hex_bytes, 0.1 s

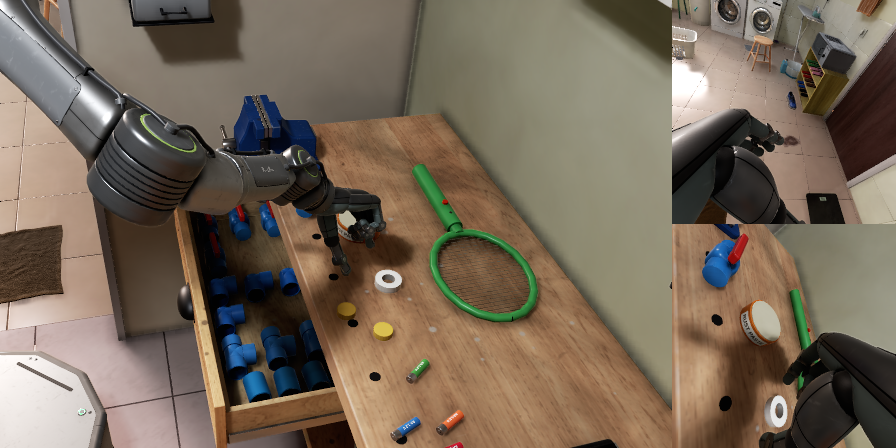R 96 833 967, 36 91 -20, 53 -2 85, 44, tips 18 13 148, 18 98 149, 7 52 89, -12 48 79, -25 47 71. L -764 753 1754, 74 65 19, 41 -22 -88, 114, tips 18 13 147, 25 -124 148, 5 -124 149, -15 -125 145, -33 -123 122. Camera 1058, 4 62 78, 100 -7 0

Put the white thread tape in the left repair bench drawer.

7AF8388278128007C59E1800800800800800800800800800800800800800800800802801804800800800000800800800800800800800800800800800800800800800
